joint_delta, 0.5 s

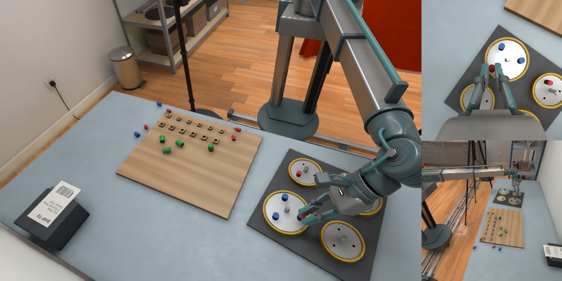R joints -17 90 271 273 -34 -83 -100, 1074 172 82, 27 -50 -82, -88 -48 0, 12. Torso joints 628. Base. Camera 1369 97 633, -58 -32 -75, -41 91 -7

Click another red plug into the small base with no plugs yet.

R433451483483259679502488 B500500500
